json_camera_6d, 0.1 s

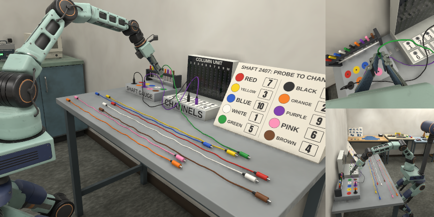R -19 -207 1350, 50 67 55, 47 32 -82, 13. Base. Camera 402, 3 -94 -33
{"arm": {"position": [-0.019, -0.207, 1.350], "rotation": [0.726, -0.670, 0.155, 0.470, 0.319, -0.823], "gripper": 0.013}, "base": [0.000, 0.000, 0.000]}

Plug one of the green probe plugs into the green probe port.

{"arm": {"position": [-0.007, -0.172, 1.367], "rotation": [0.684, -0.711, 0.163, 0.494, 0.288, -0.820], "gripper": 0.000}, "base": [0.000, 0.000, 0.000]}
